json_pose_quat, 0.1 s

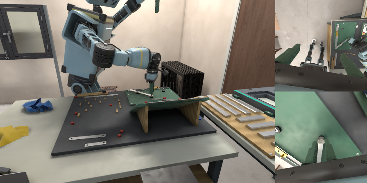R 452 -318 72, -1 0 -100, -24 -97 0, 20. L 483 16 556, 0 0 -100, 0 -100 0, 110. Base. Camera 419 -1247 445, -6 92 -38, 100 6 0
{"right": {"position": [0.452, -0.318, 0.072], "rotation": [0.001, -0.993, 0.120, 0.003], "gripper": 0.020}, "left": {"position": [0.483, 0.016, 0.556], "rotation": [0.001, 1.000, 0.001, 0.000], "gripper": 0.110}, "base": [0.000, 0.000, 0.000]}

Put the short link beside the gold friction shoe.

{"right": {"gripper": 0.012}}
